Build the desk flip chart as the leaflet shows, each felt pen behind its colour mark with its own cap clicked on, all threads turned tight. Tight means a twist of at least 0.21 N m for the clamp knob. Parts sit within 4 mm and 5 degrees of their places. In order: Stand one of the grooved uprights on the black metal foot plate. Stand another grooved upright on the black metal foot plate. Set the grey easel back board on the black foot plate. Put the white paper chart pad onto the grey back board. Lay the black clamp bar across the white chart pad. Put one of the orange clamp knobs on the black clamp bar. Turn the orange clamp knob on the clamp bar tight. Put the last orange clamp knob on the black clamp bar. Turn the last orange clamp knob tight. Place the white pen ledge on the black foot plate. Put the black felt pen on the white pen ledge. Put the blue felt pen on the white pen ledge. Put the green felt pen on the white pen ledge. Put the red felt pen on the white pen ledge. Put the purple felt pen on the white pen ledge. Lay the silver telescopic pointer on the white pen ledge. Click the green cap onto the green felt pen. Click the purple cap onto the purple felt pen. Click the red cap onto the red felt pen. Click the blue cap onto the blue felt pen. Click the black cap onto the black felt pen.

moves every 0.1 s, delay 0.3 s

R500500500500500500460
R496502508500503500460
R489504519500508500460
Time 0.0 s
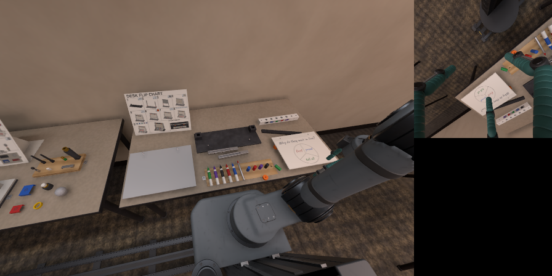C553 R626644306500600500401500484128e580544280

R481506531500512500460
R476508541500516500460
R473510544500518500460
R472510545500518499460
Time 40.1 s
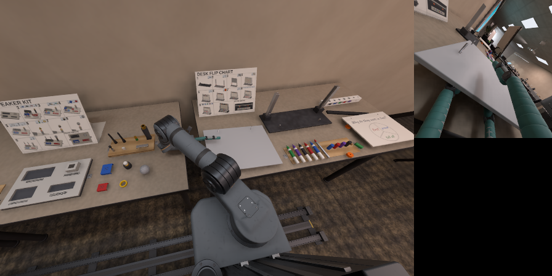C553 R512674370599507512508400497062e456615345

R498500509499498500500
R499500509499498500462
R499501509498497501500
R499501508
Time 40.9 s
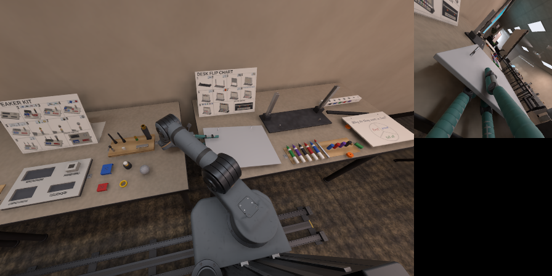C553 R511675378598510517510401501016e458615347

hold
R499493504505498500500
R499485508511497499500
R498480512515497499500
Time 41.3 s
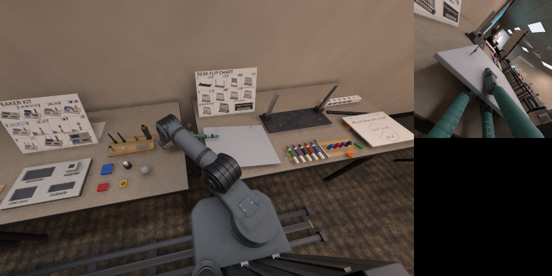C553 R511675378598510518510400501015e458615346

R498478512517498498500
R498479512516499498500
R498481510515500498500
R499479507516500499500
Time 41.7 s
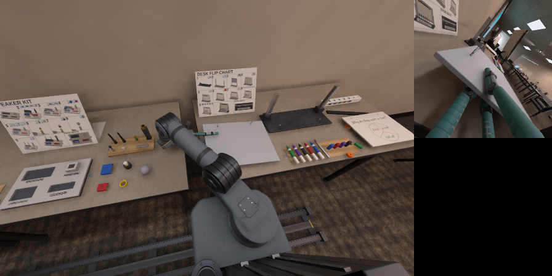C553 R510669382597506522510402485015e458612347

R499475505517499501500
R499473500518499502500
R500472496519501503500
R501473495519501503500
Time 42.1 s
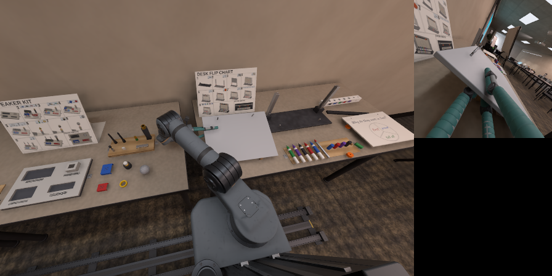C553 R510659385598500522508408462015e460608347

R501474495518501503500
R501476494518500503500
R501477492518500503500
R501479491519501503500
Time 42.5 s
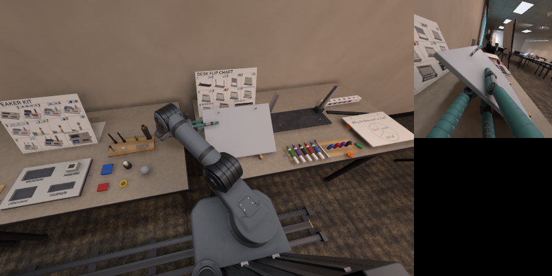C553 R510647384598499522513422438015e461598346

R502480490519501503500
R502483489518500503500
R502484487518500503500
R502486486518501504500
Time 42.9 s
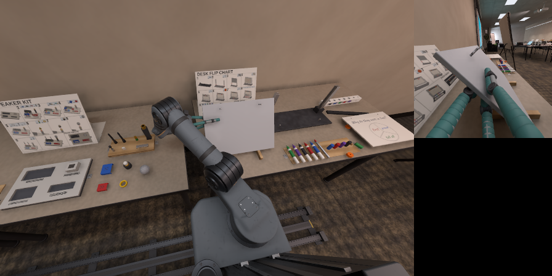C553 R511638380598497520515443419015e462589343

R502489486518501504500
R503492485518501504500
R503493484518500504500
R503494485517500504500
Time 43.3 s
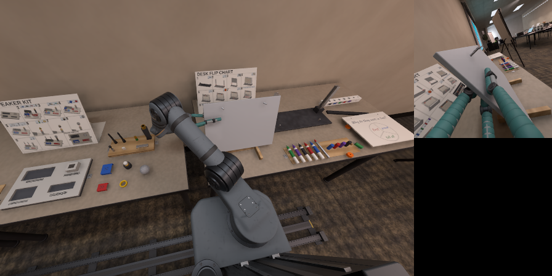C553 R512631375598497520518467407015e463583340

R502496487514500504500
R501499491510501502500
R500502495506501501510
R500502498503500501508
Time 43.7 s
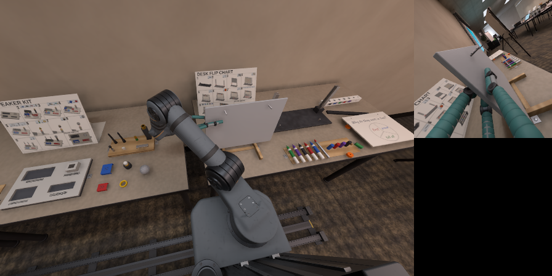C553 R513628368598496519519493402015e463579336

hold
hold
R501500500
R508497502499500501500
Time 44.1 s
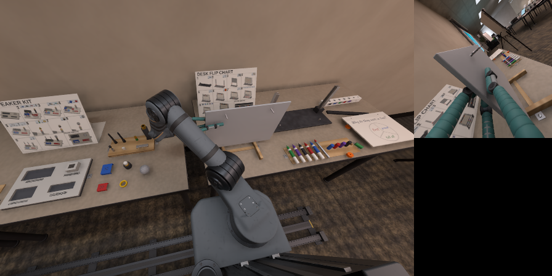C553 R513628366598496518518501402022e463580336

R517494503
R523492503499500502500
R522492504500500502500
R521492504500500502500
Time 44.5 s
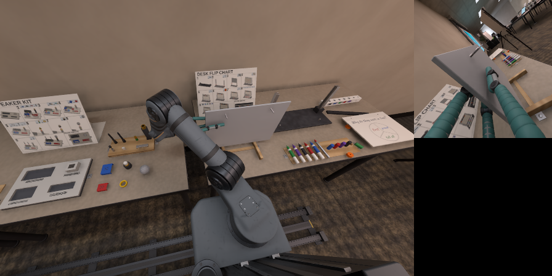C553 R516627367598497518518501402023e466577337

R519493504
R511496502
R503498501
hold
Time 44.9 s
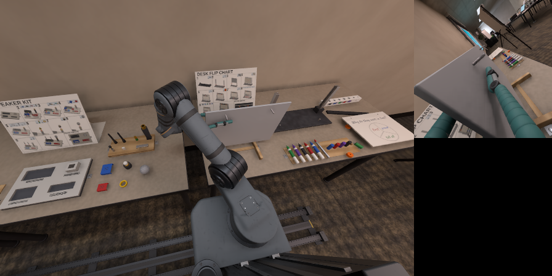C553 R524624368598500518518501402023e472572337

R500500500500500500477
hold
hold
hold
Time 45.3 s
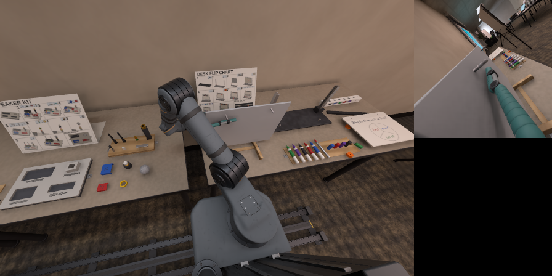C553 R527623369598500518518501402023e474570338

hold
hold
hold
hold
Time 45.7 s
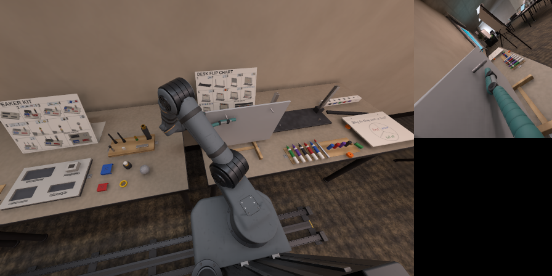C553 R527623368598500518518501402015e474570338

R499486500
R499471500
R502459499
R506454502
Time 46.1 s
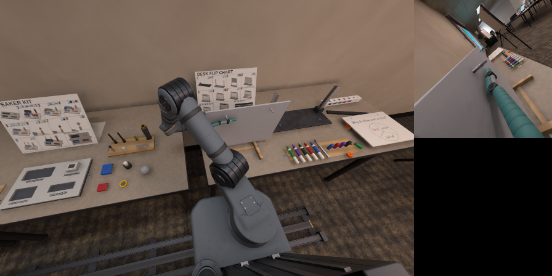C553 R527623368598500518518501402015e474570338

R514459508
R522467514
R533476519
R539482524
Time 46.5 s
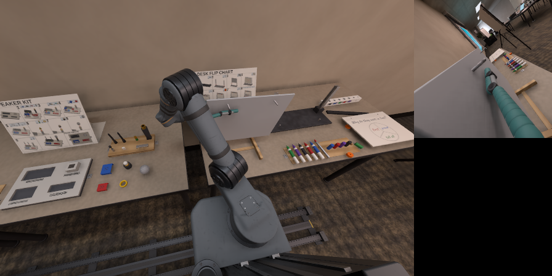C553 R529605369598503518518501402015e485557329

R543485526
R543485526500500497500
R542485525
R542485525501500498500
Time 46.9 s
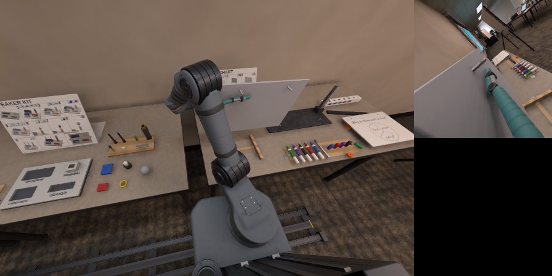C553 R544595378598502518518501402015e498553331

R542485526
R542485526
R542485526500499497500
R543485526
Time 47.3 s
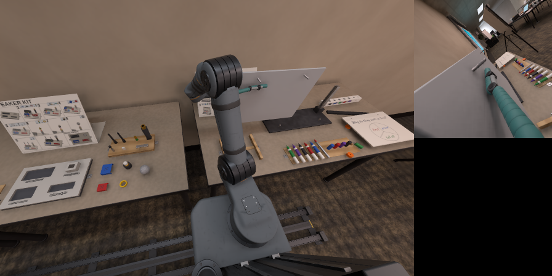C553 R563589390598501518518501402015e511552335

R543485526
R542485526
R542484526501499497500
R542484527
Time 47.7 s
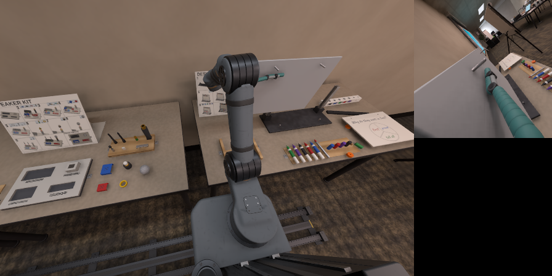C553 R582583401598500518518501402015e522553339

R542484527501499497500
R542485526
R542484526
R542484527
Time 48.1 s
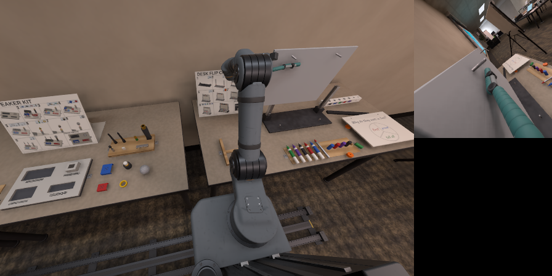C553 R601577412598500517517501402015e532557345

R542484527501499496500
R541484526
R535486523
R526487518
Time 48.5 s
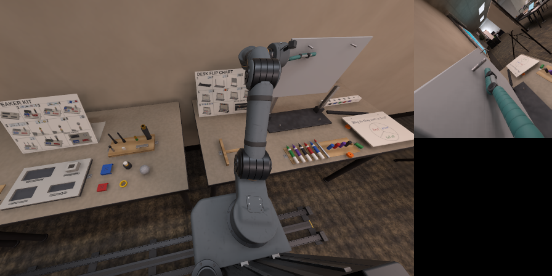C553 R620572423599500517517501401015e543565354

R513491510
hold
hold
hold
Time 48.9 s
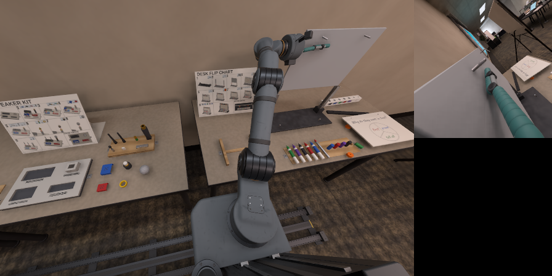C553 R635567431598499517517501402015e551575361

R499497501
hold
hold
hold
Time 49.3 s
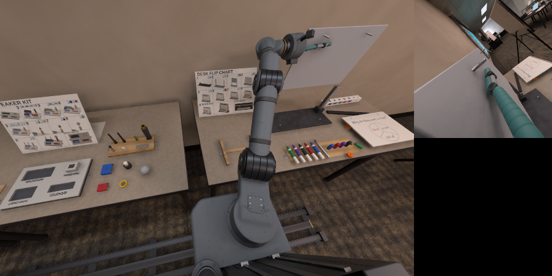C553 R635567432598498518518501402015e551575361

R500504501
R501509502500500498500
R501512503
R501511502500501498500
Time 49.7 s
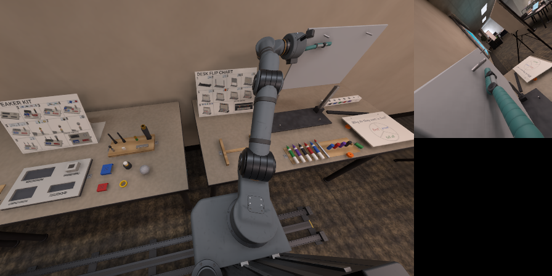C553 R635567432598498518518501402015e551575361

R500506500
hold
hold
R499497500
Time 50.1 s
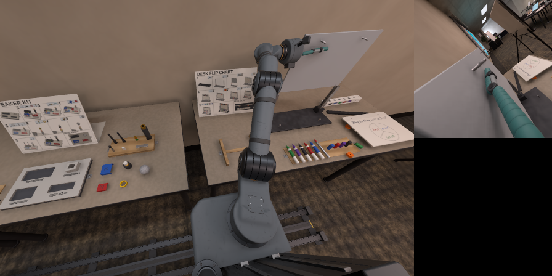C553 R635573433598497517517501402015e551577362

hold
R499498500500500497500
hold
hold
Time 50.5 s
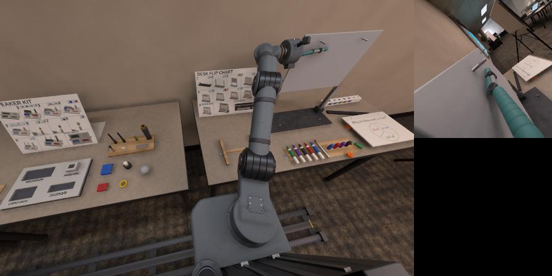C553 R635573433598497517518501402015e551577363

hold
R500498500
hold
R500500501
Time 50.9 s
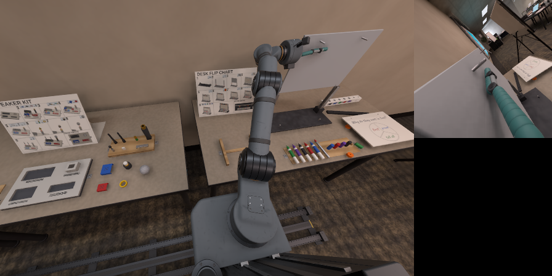C553 R635573433598496518518501402015e551577362

R500501501
R500502500
R500501500
R500501499
R500502500
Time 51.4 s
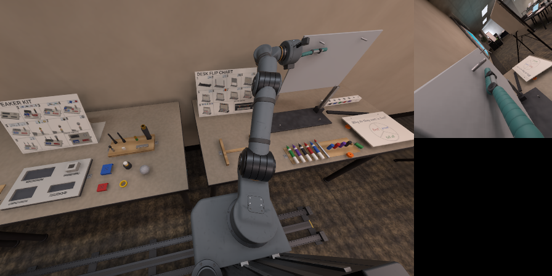C553 R635573434598496518518501402015e551578363

R500502500
R500501500
hold
R499498499
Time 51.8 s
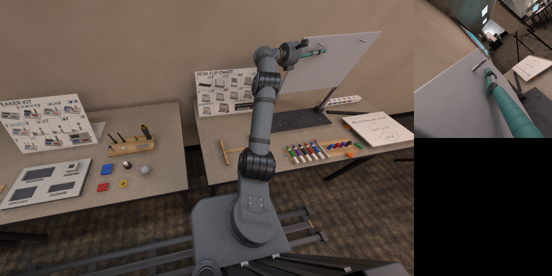C553 R635575434598496517517500402015e551578363

hold
hold
R500510500
R500522500
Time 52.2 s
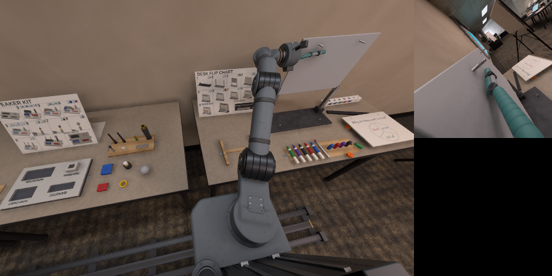C553 R635576434598496517517501402015e551578363

R500529500
R500529499
R500530499
R500531499
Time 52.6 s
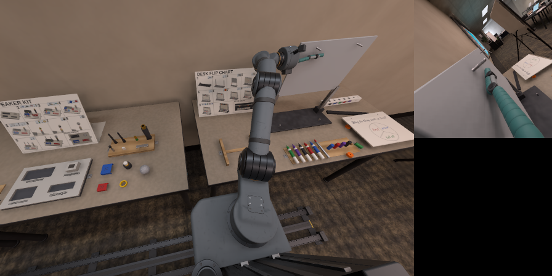C553 R635583434598495518518501402015e551579364

R500531499
R499531499e505512504
R500530499
R501528500
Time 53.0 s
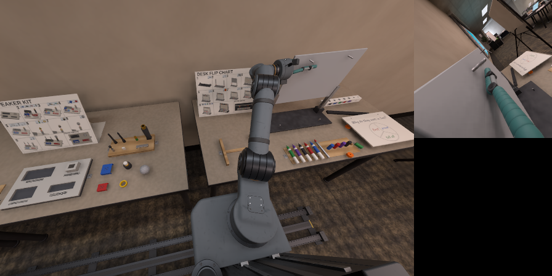C553 R635597434598495518518501402015e552583366

R500520500
R499512500
R500505499
hold
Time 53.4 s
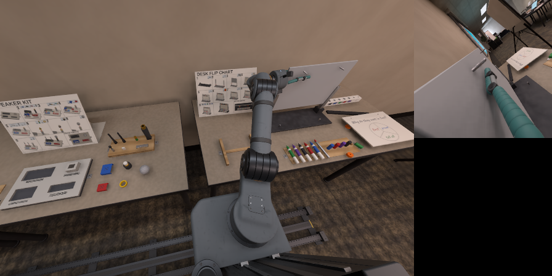C553 R635610434598496517517500402015e553589368

hold
hold
hold
R500503500500500500515
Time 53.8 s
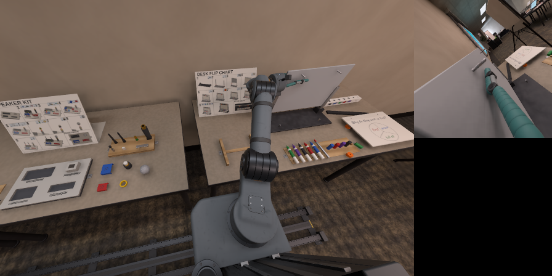C553 R635612434598496517517501402015e554590369

hold
hold
R500500500
hold
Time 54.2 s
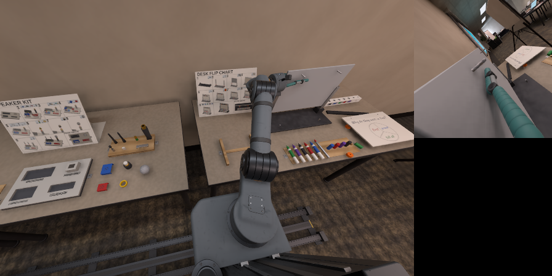C553 R635612434598496517517501402019e554590369

hold
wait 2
R487500498
R472501495
R458501493
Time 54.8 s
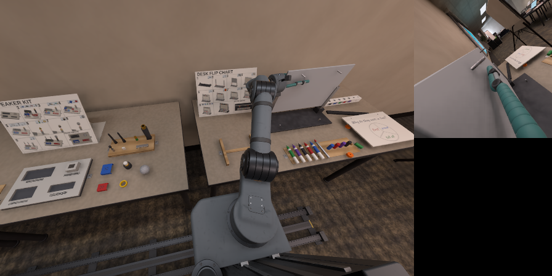C553 R635612434598496517517501402030e554590369

R452501491
R449502491
R450502490
R454501491
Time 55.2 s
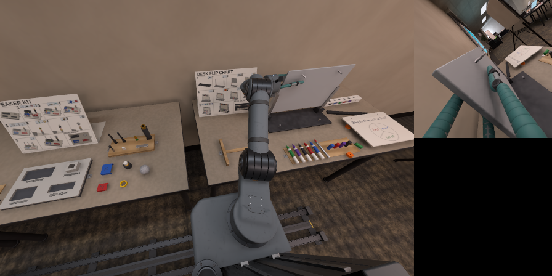C553 R622613432598496518518501402030e544585368

R460501492500501500540
R471499494500501500540
R482495496500501500540
R491489498500501500540
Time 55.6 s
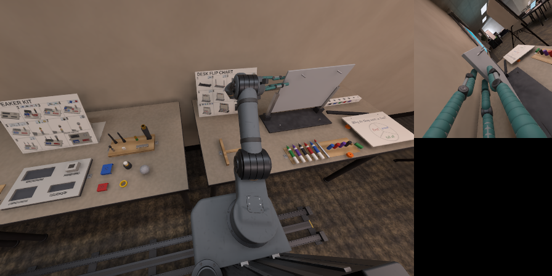C553 R601614428598496518518501402030e530582367

R495483499500500500540
R498476499500500500540
R500473499500500500540
R500482500500500500540
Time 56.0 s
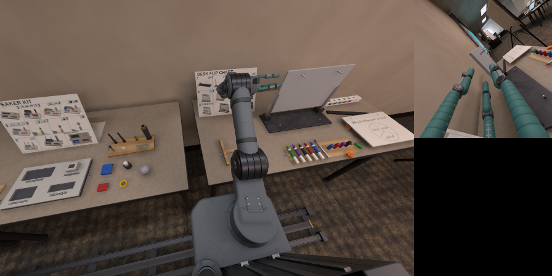C553 R594610427598496518518501402053e526579365

R500494501500500500534
hold
hold
hold
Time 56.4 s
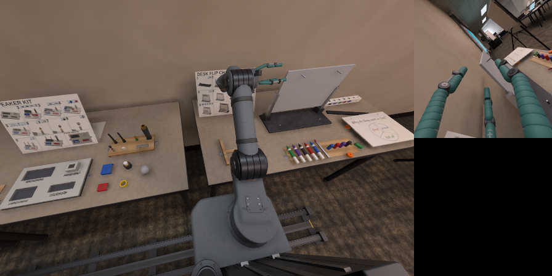C553 R593602426598496518518501402085e526575363

hold
R500497500e501497501
R500490500e501491500
R500483500e500484500
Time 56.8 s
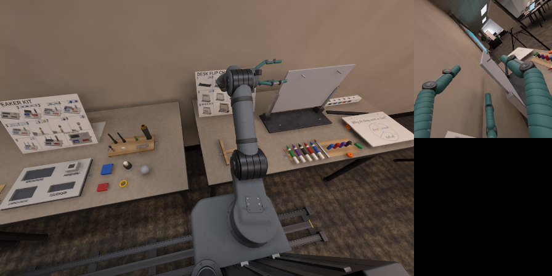C553 R593602427598496518518501402110e527575363

R500477499e500479500
R500474500e500477499
R501478500e500479500
R500479500e500480500
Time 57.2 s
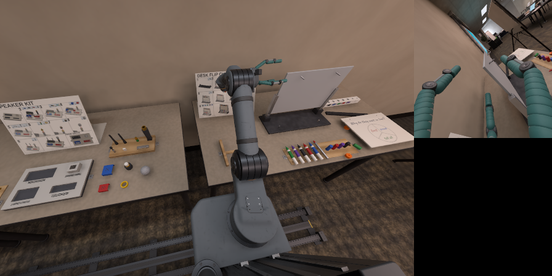C553 R593601427598496518518501402110e527575363

R500481500e500481501
R500480500e500481500
R500482500e500482501
R500482500e500482501
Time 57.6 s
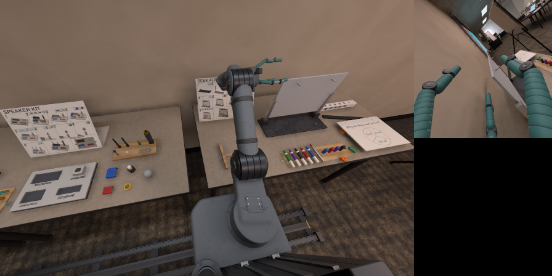C553 R593600426598496518518501402110e527573362

R500482500e500482501
R500481500e500481500
R500481500e500481501
R500484500e500482502
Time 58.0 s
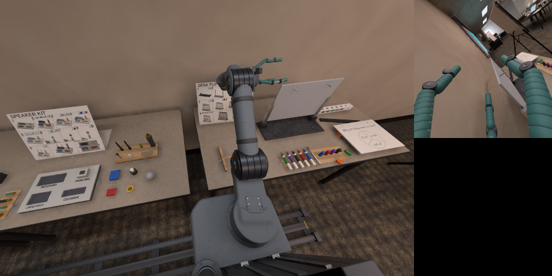C553 R593600426598496518518501402110e527573362

R500489500e500486502
Re500494502
hold
hold
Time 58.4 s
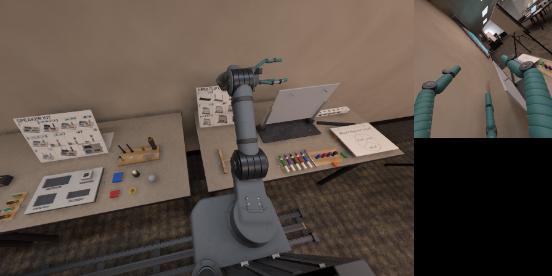C553 R593600427598496518518501402110e527575363

hold
hold
B500498500
B500493500
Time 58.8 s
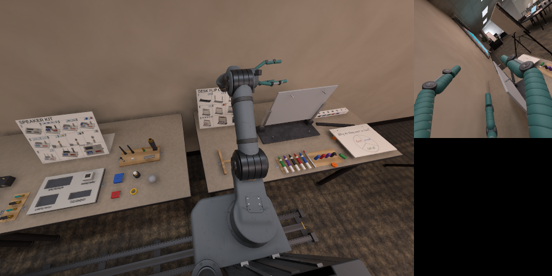C553 R593602426598496518518501402110e527575363

B500485500
B500478500
B501472500
B501466500
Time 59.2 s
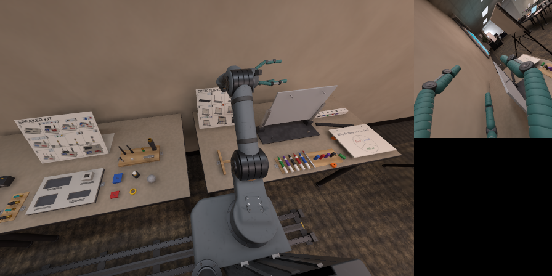C553 R593601427598496518518501402110e528575363

B500459500
B500454500
B501449500
B501444501
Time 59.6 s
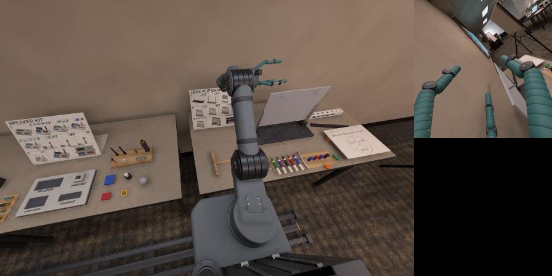C553 R593601426598496518518501402110e527575363

B500440501
B501437500
B501434500
B500432500
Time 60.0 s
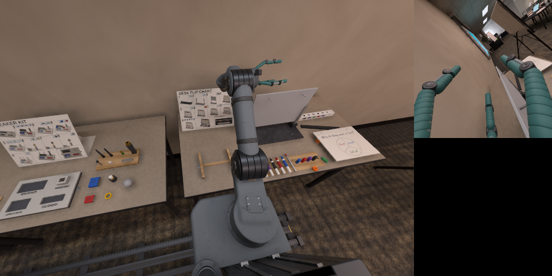C553 R593602426598496518518501402110e527575363

B501430500
B501429500
B501429501
B501430501
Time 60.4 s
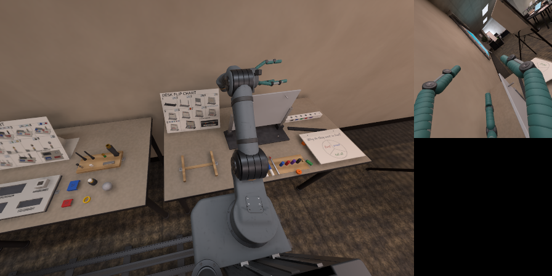C553 R593602427598496518518501402110e523575362

B500431500
B501433500
B501436500
B500439500
